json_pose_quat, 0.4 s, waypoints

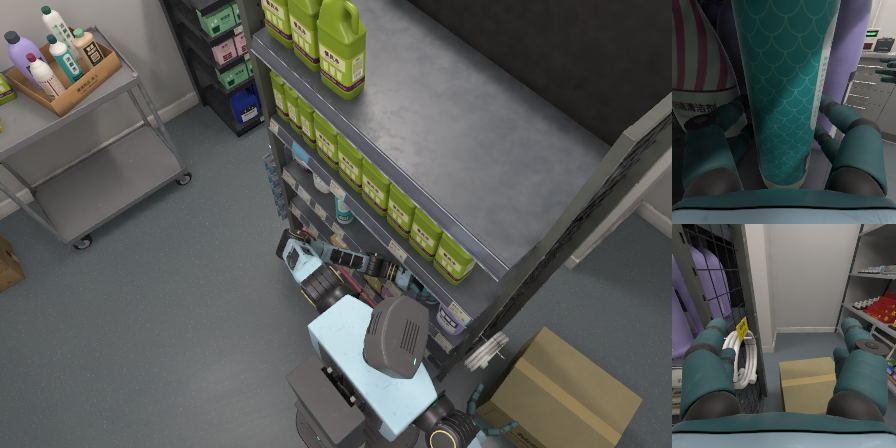R 290 -279 105, 100 1 0, 1 -100 0, 112, tips 19 -67 131, 19 67 130, -19 67 130, -19 -67 131. L 426 105 95, 50 -86 0, -86 -50 0, 61, tips 18 38 131, 19 -39 132, -19 -38 131, -19 39 131. Base. Camera -175 -181 1655, 28 39 -88, 77 -63 -3
{"right": {"position": [0.290, -0.279, 0.105], "rotation": [0.004, -0.707, -0.002, -0.707], "gripper": 0.112, "thumb": [0.019, -0.067, 0.131], "index": [0.019, 0.067, 0.130], "middle": [-0.019, 0.067, 0.130], "ring": [-0.019, -0.067, 0.131]}, "left": {"position": [0.426, 0.105, 0.095], "rotation": [0.353, 0.613, -0.352, 0.613], "gripper": 0.061, "thumb": [0.018, 0.038, 0.131], "index": [0.019, -0.039, 0.132], "middle": [-0.019, -0.038, 0.131], "ring": [-0.019, 0.039, 0.131]}, "base": [0.000, 0.000, 0.000]}

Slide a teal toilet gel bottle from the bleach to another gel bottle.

{"right": {"rotation": [0.003, -0.708, -0.007, -0.706], "thumb": [0.019, -0.068, 0.131], "index": [0.019, 0.067, 0.131]}, "left": {"position": [0.426, 0.105, 0.097], "gripper": 0.042, "thumb": [0.018, 0.012, 0.125], "index": [0.019, -0.002, 0.121], "middle": [-0.019, -0.001, 0.120], "ring": [-0.019, 0.001, 0.120]}}
